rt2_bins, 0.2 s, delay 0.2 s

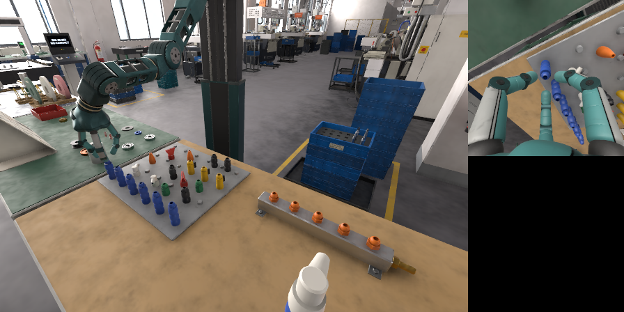R 621 -80 96, 0 0 -100, -34 94 0, 34, tips 0 -25 153, 22 13 153, -22 13 153. Base. Camera 998 527 438, -79 -33 -52, -38 93 -1

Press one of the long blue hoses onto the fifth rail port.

0 128 128 120 128 128 128 196 128 128 128 128 128 128 128 128 128 128 128 128
